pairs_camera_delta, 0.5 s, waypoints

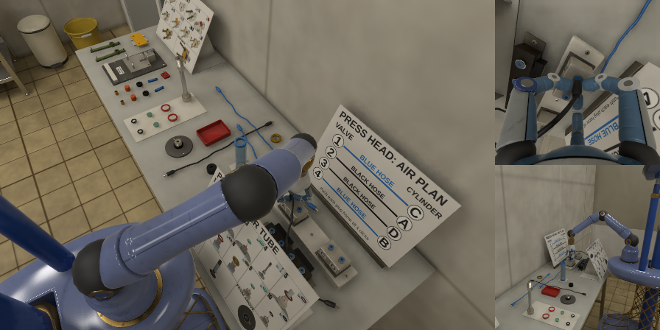R 141 102 1021, 0 59 81, 83 -45 33, 17, tips 0 -17 132, 14 8 133, -14 8 133. Base. Camera 982, 0 -59 -81

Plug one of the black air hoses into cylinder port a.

grip=-17 thumb thumb_x=+0 thumb_y=+7 thumb_z=-3 index index_x=-11 index_y=-6 index_z=-5 middle middle_x=+10 middle_y=-6 middle_z=-5 | base forward=+0 left=+0 turn_left=+0.0
